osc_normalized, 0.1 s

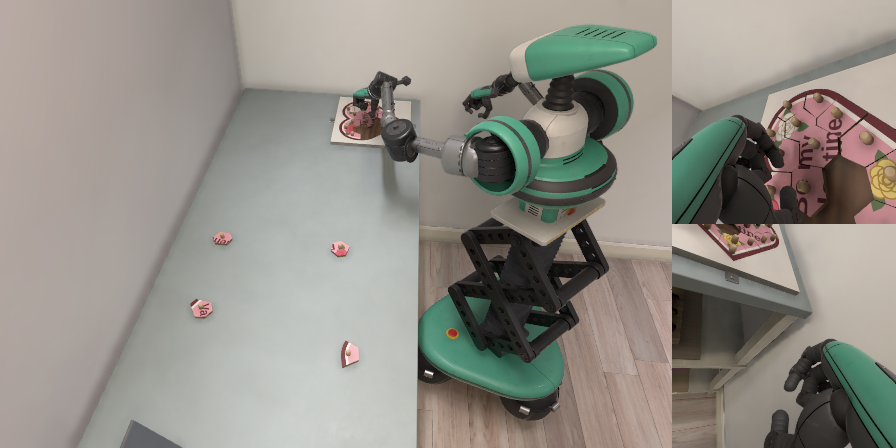R 474 -243 869, 0 0 -100, 98 22 0, 11, tips 18 29 106, 18 66 108, 6 43 74, -10 40 66, -21 39 60. L 719 75 871, 6 5 -100, -98 17 -5, 10, tips 18 -29 107, 18 -65 107, 6 -43 74, -10 -40 66, -21 -39 59. Base. Camera -547 1158 1942, 57 -42 -70, -59 -80 0

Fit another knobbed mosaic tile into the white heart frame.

[0.000, 0.000, 0.000, 0.000, 0.000, 0.000, 0.77, 0.000, 0.000, 0.000, 0.000, 0.000, 0.000, 0.000, 0.000, 0.000, 0.000, 0.000, 0.000, 0.000, 0.000, 0.000, 0.000, 0.000, 0.000, 0.000, 0.000, 0.000, 0.79, 0.000, 0.000, 0.000, 0.000, 0.000, 0.000, 0.000, 0.000, 0.000, 0.000, 0.000, 0.000, 0.000, 0.000, 0.000, -0.007, 0.021, 0.021]
